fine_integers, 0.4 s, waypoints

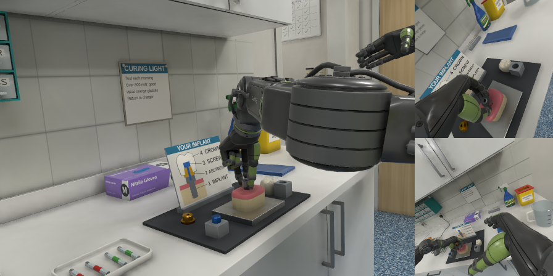R 479 -144 358, 9 89 -45, 99 -11 -2, 96, tips 15 -12 123, 21 106 124, 4 106 125, -13 107 122, -28 104 102. L 598 249 83, -1 0 -100, -93 37 1, 18, tips 15 -30 124, 24 -65 125, 6 -63 125, -10 -41 57, -21 -40 52. Camera 77 753 292, 79 -60 -14, -61 -79 -7
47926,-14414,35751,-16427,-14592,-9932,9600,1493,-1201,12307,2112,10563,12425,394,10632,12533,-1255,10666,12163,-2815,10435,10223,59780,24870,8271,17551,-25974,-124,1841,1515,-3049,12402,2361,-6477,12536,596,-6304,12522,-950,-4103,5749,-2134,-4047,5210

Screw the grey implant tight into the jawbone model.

47896,-14419,35755,-16420,-14598,-9939,9600,1492,-1200,12307,2112,10562,12425,393,10631,12533,-1256,10666,12164,-2815,10434,10224,59950,24877,8302,8680,-30111,38,347,1515,-3488,12259,2305,-6118,12428,595,-6077,12419,-1002,-4149,5665,-2119,-4106,5147
